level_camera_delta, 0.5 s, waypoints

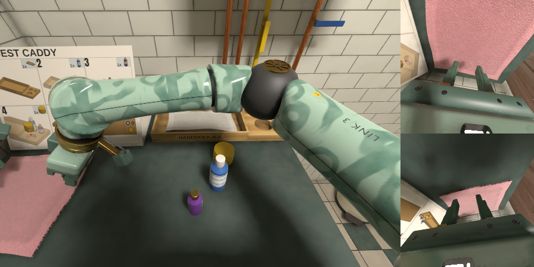R -280 320 213, -50 87 1, -1 0 -100, 40. L -488 323 211, -21 98 1, 0 1 -100, 40. Base. Camera 404, 0 69 73, 100 0 0

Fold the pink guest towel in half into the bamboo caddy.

R450515485500500509500 L445515480500500501500 B500500500
